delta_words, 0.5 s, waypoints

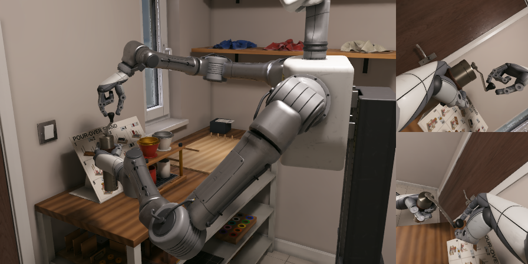R -313 304 1341, 2 100 0, -93 2 -38, 14, tips 15 31 134, 16 74 135, 7 48 69, -11 46 61. L -306 401 1261, -3 -16 99, 99 10 5, 0, tips 18 -42 121, 22 -45 100, 6 -34 92, -9 -29 82. Base. Camera 1564, 0 27 96, 100 1 0

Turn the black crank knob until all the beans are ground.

R left 2 down 1 near 6 tipaway 0 open 4t499498501i500501500m500499511r500498510 L up 1 tipaway 0t510455475i498497457m499490465r501484469 B500500500
